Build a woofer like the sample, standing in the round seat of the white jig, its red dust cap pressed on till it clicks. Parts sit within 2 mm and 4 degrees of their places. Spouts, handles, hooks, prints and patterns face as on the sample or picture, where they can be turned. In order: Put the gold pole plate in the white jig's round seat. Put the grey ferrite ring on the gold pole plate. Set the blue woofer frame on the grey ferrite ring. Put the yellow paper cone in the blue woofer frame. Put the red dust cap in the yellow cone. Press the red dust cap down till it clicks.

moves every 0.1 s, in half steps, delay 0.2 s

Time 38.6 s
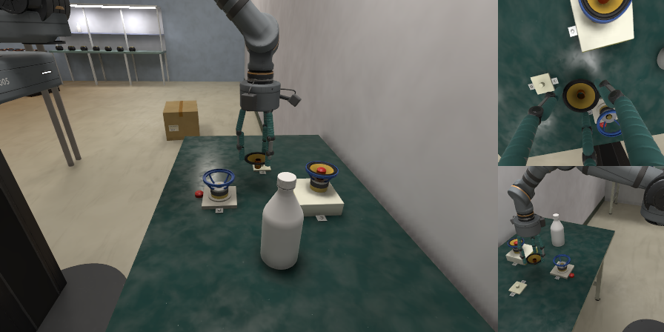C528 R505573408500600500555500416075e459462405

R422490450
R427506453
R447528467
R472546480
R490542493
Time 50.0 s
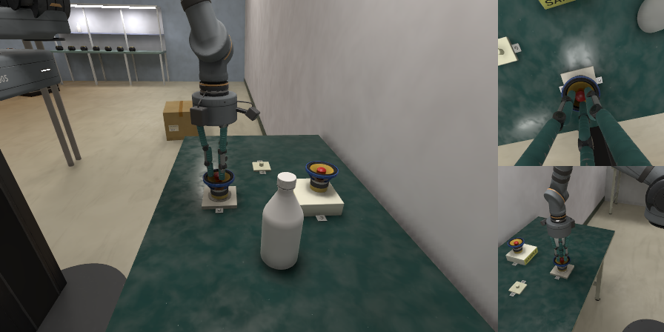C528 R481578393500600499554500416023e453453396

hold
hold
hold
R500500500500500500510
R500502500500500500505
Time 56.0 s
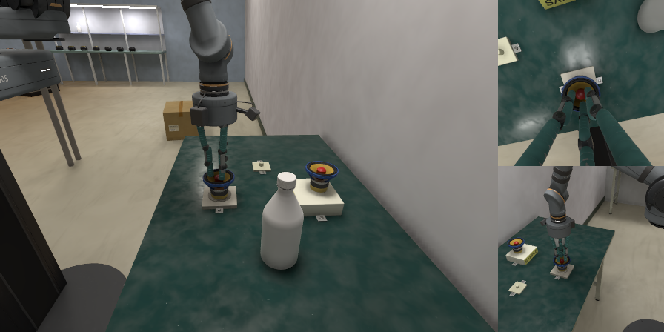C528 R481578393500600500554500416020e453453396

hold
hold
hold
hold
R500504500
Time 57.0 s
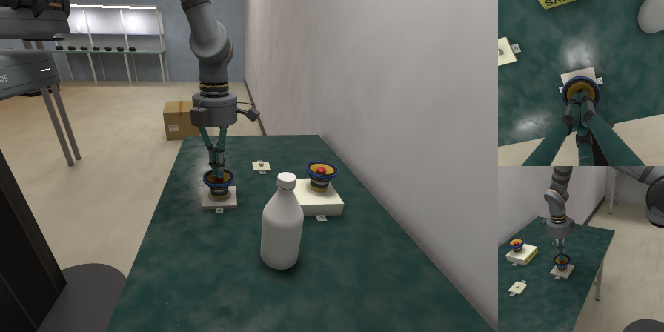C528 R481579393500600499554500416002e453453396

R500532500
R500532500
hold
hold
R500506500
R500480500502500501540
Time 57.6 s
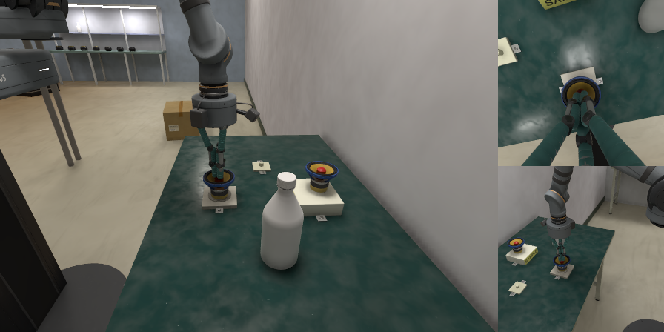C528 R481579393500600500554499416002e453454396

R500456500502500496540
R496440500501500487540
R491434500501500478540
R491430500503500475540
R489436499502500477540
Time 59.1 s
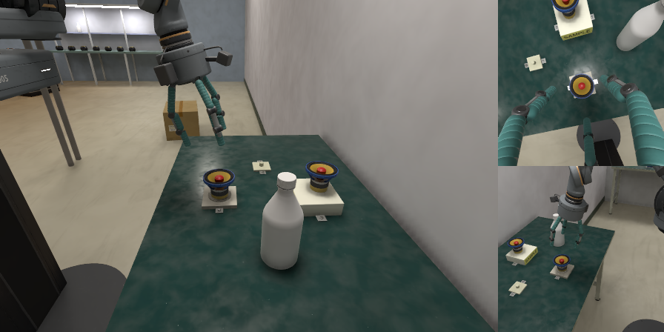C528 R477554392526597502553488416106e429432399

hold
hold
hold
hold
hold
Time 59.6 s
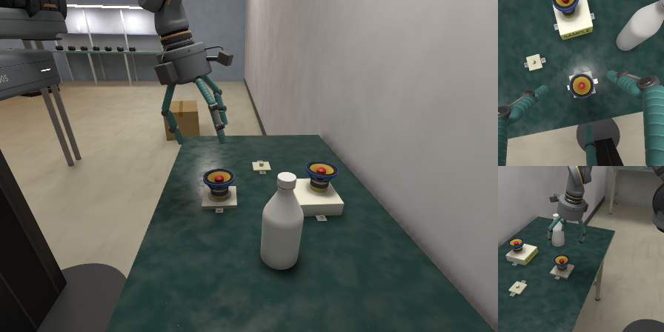C528 R477554392525597502553488416127e430431398

hold
hold
hold
hold
hold
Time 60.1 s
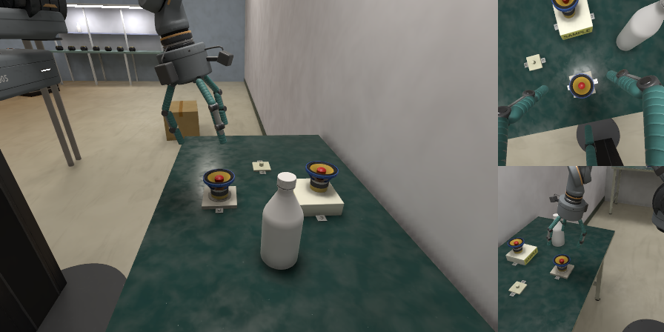C528 R477554392525597502553488416127e430431398

hold
hold
hold
hold
hold
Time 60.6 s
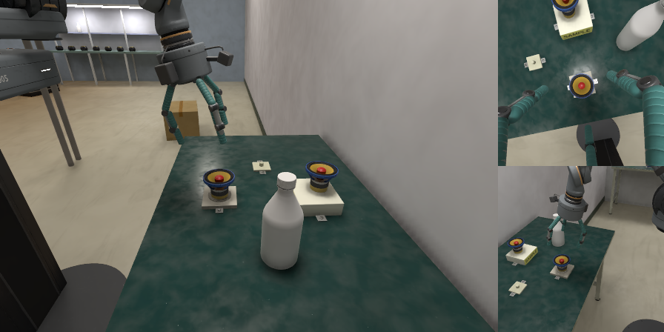C528 R477554392525597502553488416127e430431398

done
